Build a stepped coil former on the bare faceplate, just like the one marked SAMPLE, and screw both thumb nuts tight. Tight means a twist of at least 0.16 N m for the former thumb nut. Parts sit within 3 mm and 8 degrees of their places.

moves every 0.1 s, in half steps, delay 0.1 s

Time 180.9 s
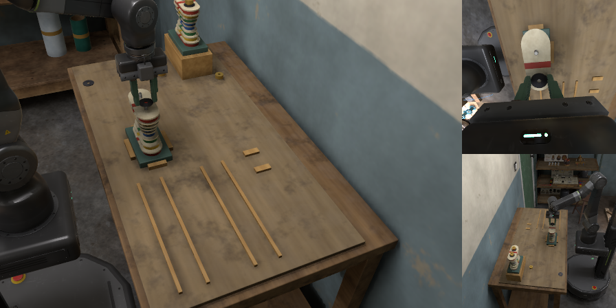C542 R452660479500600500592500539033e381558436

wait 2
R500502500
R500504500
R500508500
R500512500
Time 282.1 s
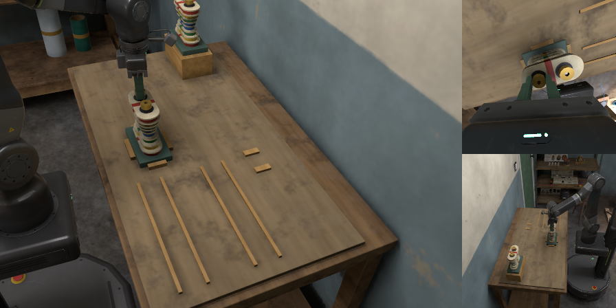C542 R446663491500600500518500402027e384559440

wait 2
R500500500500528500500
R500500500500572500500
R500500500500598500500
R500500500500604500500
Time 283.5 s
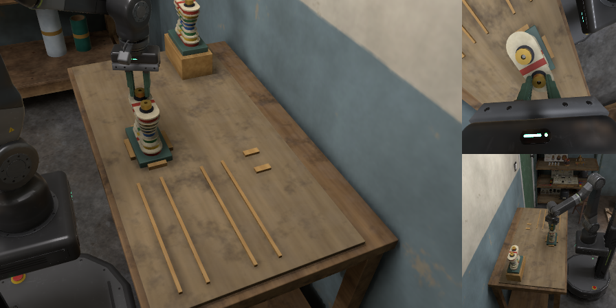C542 R446663491500600500401500511027e384559440

R500500500500606500500
R500500500500606500500
R500500500500606500500
R500500500500604500500
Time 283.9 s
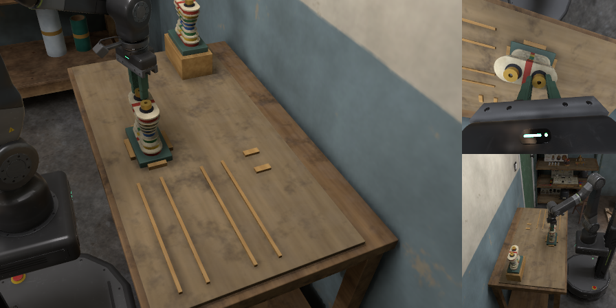C542 R446663491500600500440500580027e384559440

R500500500500604500500
R500500500500606500500
R500500500500606500500
R500500500500606500500
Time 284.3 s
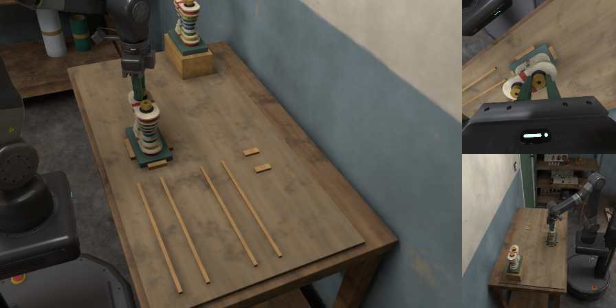C542 R446663491500600500515500599027e384559440

R500500500500606500500
R500500500500604500500
R500500500500604500500
R500500500500606500500
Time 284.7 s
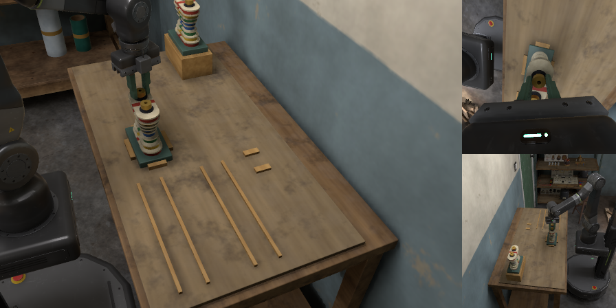C542 R446663491500600500582500557027e384559440

R500500500500606500500
R500500500500606500500
R500500500500578500500
R500500500500534500500
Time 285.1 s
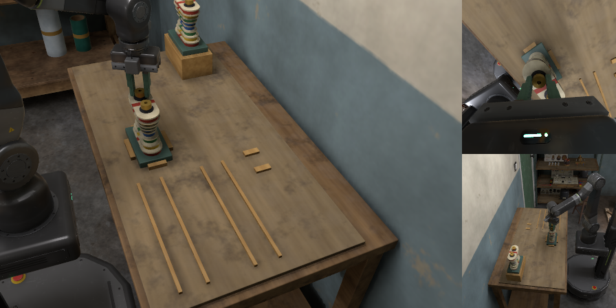C542 R446663491500600500598500480027e384559440

hold
hold
R500500500500500500510
hold
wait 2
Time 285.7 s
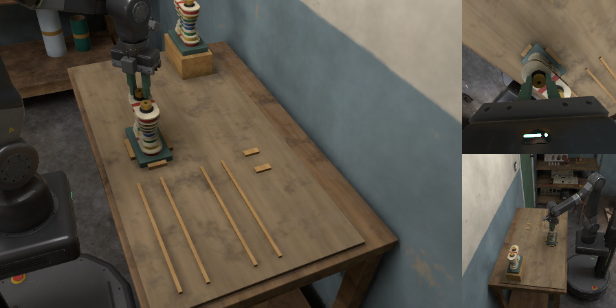C542 R446663491500600500594500466027e384559440

hold
hold
R500500497500490500500
R500500497500450500500
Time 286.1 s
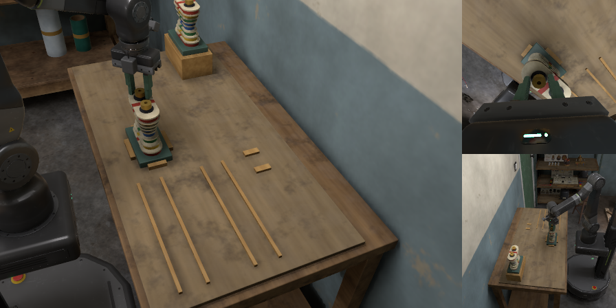C542 R446663491500600500594500466037e384559440

R498498499500412500500
R500498500500398500500
R500500500500396500500
R500500500500396500500
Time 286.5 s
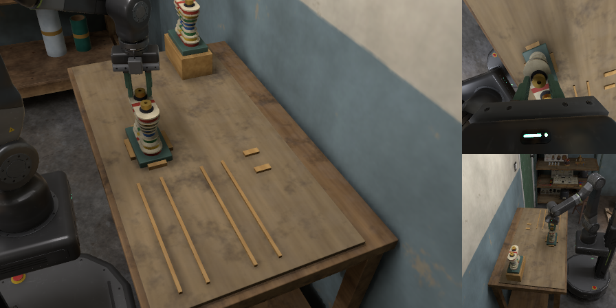C542 R446663491500600500598500521037e384559440

R498500499500394500500
R498500499500394500500
R501500498500396500500
R501498498500396500500
